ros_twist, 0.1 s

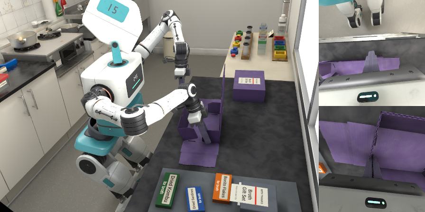R 512 -133 18, 33 2 -95, -4 100 0, 3. L 338 132 74, 2 -14 -99, -6 99 -15, 0. Base. Camera 674 -1188 832, -29 81 -51, 95 29 -8

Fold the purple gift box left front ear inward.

right_twist: {linear: {x: -0.001, y: 0.002, z: 0.005}, angular: {x: 0.00, y: 0.00, z: 0.00}}
right_gripper: {position: 0.004}
left_twist: {linear: {x: 0.114, y: 0.045, z: -0.118}, angular: {x: 0.00, y: 0.00, z: 0.00}}
left_gripper: {position: 0.000}
cmd_vel: {linear: {x: 0.000, y: 0.000}, angular: {z: 0.00}}
